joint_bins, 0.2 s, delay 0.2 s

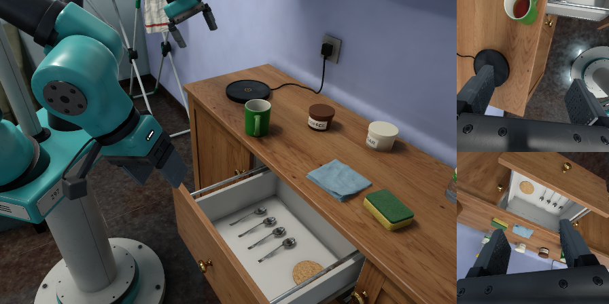R joints -3 12 120 -14 27 110, 545 -296 477, 37 23 -90, -92 21 -32, 66. L joints 2 -4 130 146 -31 -26, 412 250 515, 43 -1 -90, -64 -70 -30, 94. Camera 767 -673 831, -22 77 -60, 96 27 0

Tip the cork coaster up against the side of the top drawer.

125 143 127 111 119 105 77 128 128 128 128 128 128 255
